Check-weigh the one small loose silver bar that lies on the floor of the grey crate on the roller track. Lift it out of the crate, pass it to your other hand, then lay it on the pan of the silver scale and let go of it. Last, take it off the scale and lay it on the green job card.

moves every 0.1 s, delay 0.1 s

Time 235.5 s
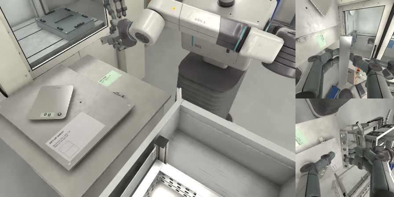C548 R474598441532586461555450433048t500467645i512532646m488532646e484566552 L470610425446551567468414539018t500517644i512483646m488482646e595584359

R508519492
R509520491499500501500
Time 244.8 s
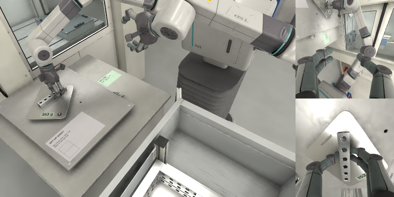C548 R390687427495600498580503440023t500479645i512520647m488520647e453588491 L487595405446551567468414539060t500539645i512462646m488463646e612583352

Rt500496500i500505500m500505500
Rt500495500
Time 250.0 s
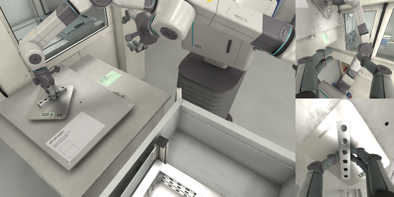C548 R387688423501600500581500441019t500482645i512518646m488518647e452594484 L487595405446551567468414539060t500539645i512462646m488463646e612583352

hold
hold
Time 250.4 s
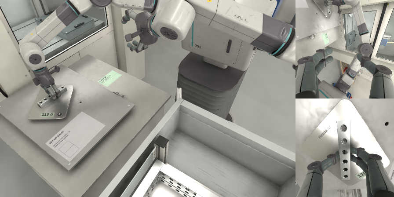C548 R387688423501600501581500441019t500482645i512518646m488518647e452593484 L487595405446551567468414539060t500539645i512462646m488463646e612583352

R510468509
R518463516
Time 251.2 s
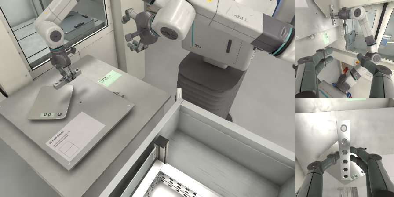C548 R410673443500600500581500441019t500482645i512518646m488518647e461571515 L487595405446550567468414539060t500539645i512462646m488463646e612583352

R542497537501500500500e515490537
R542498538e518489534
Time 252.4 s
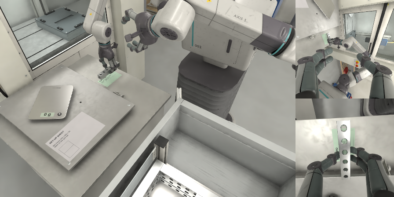C548 R449695476500600501581500441019t500482645i512518646m488518647e471568537 L486595405446551567468414539060t500539645i512462646m488463646e612583352

R501507501
hold
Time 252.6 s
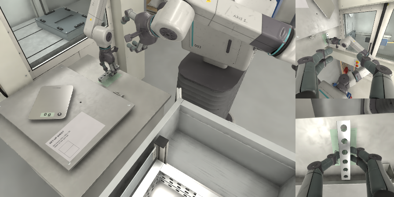C548 R449698476500600501581500441019t500482645i512518646m488518647e470569536 L487595405446551567468414539060t500539645i512462646m488463646e612583352

hold
hold
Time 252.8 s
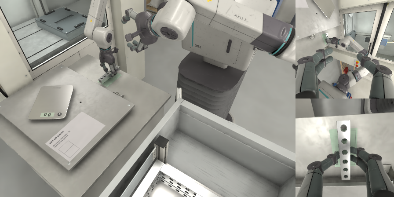C548 R449698476500600501581500441019t500482645i512518646m488518647e470569536 L487595405446550567468414539060t500539645i512462646m488463646e612583352

Ri500479491
hold
R501498500
hold
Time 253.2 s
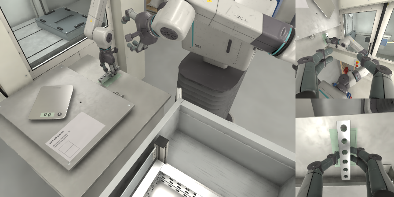C548 R449699476500600501581500441019t500482645i512518646m488518647e470569536 L487595405446551567468414539060t500539645i512462646m488463646e612583352

R501498500
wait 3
R501499500500499500500
R500502500500498499500
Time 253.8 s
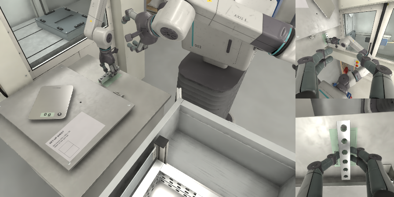C548 R449699476500600501581500441019t500482645i512518646m488518647e469570536 L487595405446551567468414539060t500539645i512462646m488463646e612583352

R500503501
R500503501500499499500
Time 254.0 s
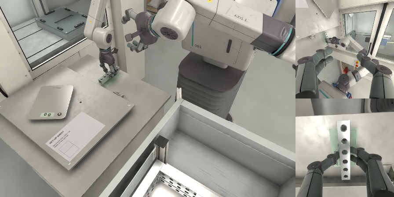C548 R448700476501600501582499443019t500482645i512518646m488518647e468571536 L487595405446550567468414539060t500539645i512462646m488463646e612583352

R501502501
R501503500500499500500
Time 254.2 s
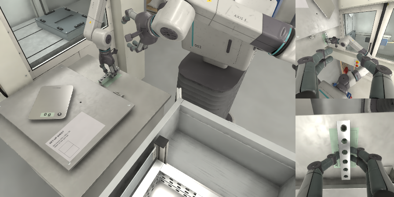C548 R448701476502600501582499443019t500482645i512518646m488518647e468572536 L487595405446551567468414539060t500539645i512462646m488463646e612583352

R501503500500499500500
R501503500
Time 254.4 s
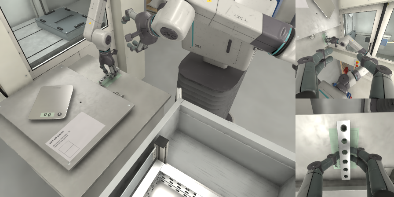C548 R448702476502600501583499444019t500482645i512518646m488518647e467573536 L487595405446551567468414539060t500539645i512462646m488463646e612583352

R501502500
R501502501
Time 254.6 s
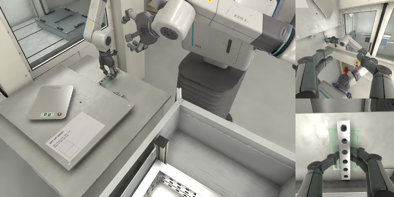C548 R448703476502600501583499444019t500482645i512518646m488518646e466573535 L487595405446551567468414539060t500539645i512462646m488463646e612583352

R501497501
hold
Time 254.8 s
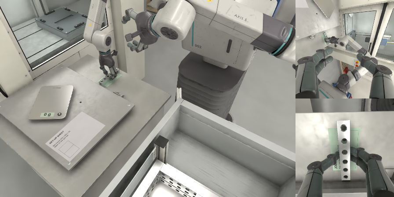C548 R448703476502600501583499444019t500482645i512518646m488518646e467573536 L487595405446550567468414539060t500539645i512462646m488463646e612583352

R501498500
hold
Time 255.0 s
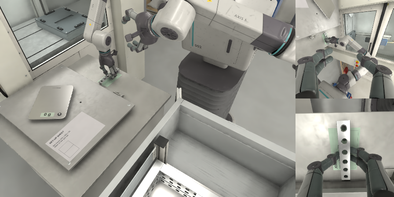C548 R448703476502600501583499444019t500482645i512518646m488518646e467573536 L487595405446551567468414539060t500539645i512462646m488463646e612583352

hold
hold
Rt500514495i500488496m500488496
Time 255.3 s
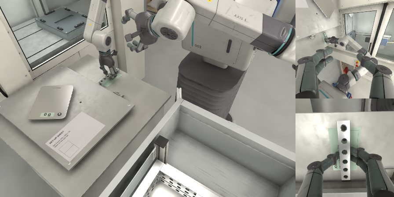C548 R448703476502600501583499444022t500480646i512519647m488519647e467573535 L487595405446551567468414539060t500539645i512462646m488463646e612583352

Rt500501500i500499500m500499500
Rt500499500i500501500m500501500
Rt500499500i500501500m500501500
Rt500499499i500502499m500502499
Rt500498500i500502500m500502500
Rt500495500i500505500m500505500
Rt500495500i500504500
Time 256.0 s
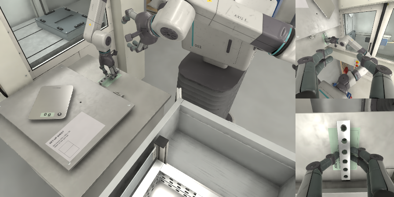C548 R448703476502600501583499444025t500478645i512521646m488521646e467573535 L487595405446551567468414539060t500539645i512462646m488463646e612583352

hold
hold
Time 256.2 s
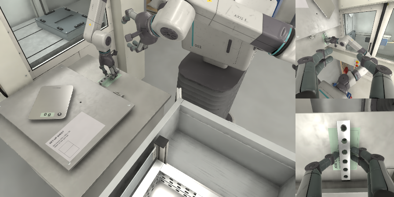C548 R448703476502600501583499444032t500475645i512524646m488524647e467573535 L487595405446551567468414539060t500539645i512462646m488463646e612583352

R501496500t500496500i500504500m500504500
R501491501t500490500i500510500m500510500
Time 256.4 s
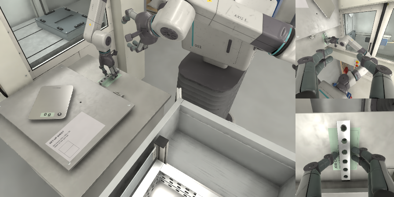C548 R448703476502600501583499444034t500474645i512525646m488525647e467573536 L487595405446551567468414539060t500539645i512462646m488463646e612583352

R501483501t500486500i500515500m500515500
R501473500t500488500
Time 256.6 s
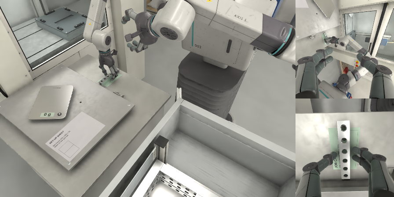C548 R448701476502600501583499444045t500468645i512530646m488530647e469571536 L487595405446551567468414539060t500539645i512462646m488463646e612583352

R501464501
R501456501
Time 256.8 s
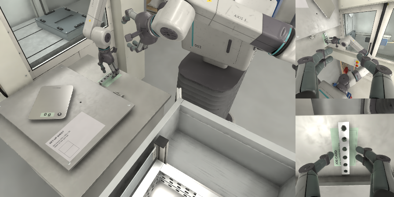C548 R448695476502600501583499444061t500461645i512538646m488538647e473567538 L487595405446550567468414539060t500539645i512462646m488463646e612583352

R502454501
R501458500
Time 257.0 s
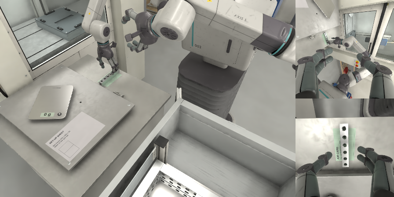C548 R448685476502600500583499444064t500459645i512540646m488540647e479563541 L487595405446550567468414539060t500539645i512462646m488463646e612583352

R501466500
R501476500e508499508
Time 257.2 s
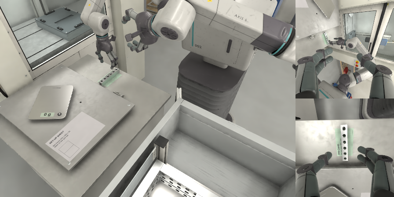C548 R448677476502600500583499444064t500459645i512540646m488540647e483560543 L487595405446550567468414539060t500539645i512462646m488463646e612583352

R501484501e503504509
R501492501
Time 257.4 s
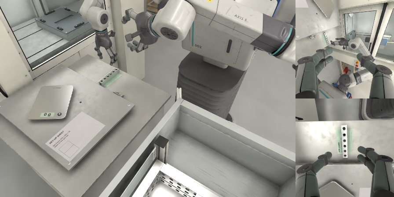C548 R448673476502600501583499444064t500459645i512540646m488540647e484561546 L487595405446550567468414539060t500539645i512462646m488463646e612583352

hold
hold
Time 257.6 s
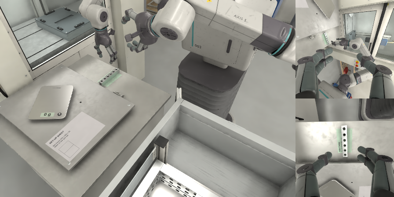C548 R448672476502600501583499444064t500459645i512540646m488540647e485561546 L487595405446551567468414539060t500539645i512462646m488463646e612583352

hold
hold
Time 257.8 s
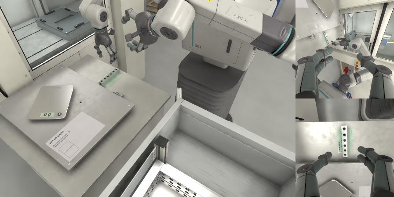C548 R448672476502600501583499444064t500459645i512540646m488540647e485561546 L487595405446551567468414539060t500539645i512462646m488463646e612583352

hold
hold
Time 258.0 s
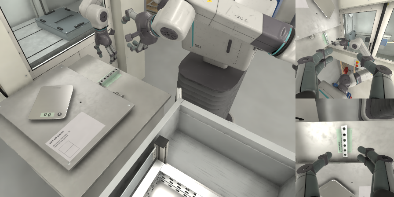C548 R448672476502600501583499444064t500459645i512540646m488540647e485561546 L487595405446550567468414539060t500539645i512462646m488463646e612583352

hold
hold
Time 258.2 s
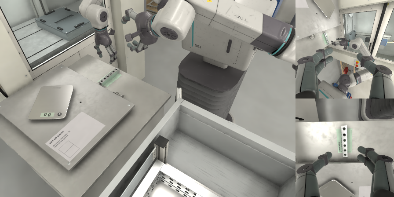C548 R448672476502600501583499444064t500459645i512540646m488540647e485561546 L487595405446551567468414539060t500539645i512462646m488463646e612583352

hold
hold
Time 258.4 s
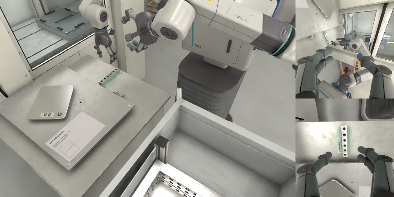C548 R448672476502600501583499444064t500459645i512540646m488540647e485561546 L487595405446551567468414539060t500539645i512462646m488463646e612583352

done
